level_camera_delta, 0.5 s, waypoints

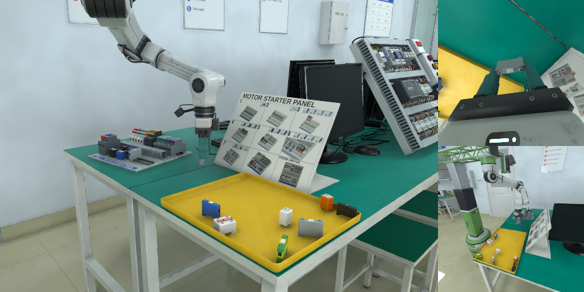R -45 324 1103, 1 100 0, 10 0 99, 53. Base. Camera 418, 0 26 96, 100 0 0

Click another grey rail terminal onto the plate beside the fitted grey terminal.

R331509608500542500490 B500500500
